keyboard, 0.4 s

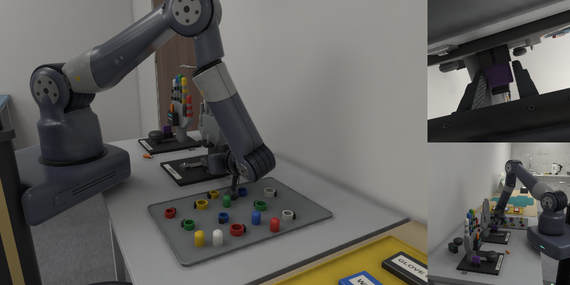R -5 313 818, -43 30 85, -89 0 -46, 40. Base. Camera 362, 0 30 95, 100 0 0

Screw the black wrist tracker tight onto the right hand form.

> d30 r11 s18 q3 l8
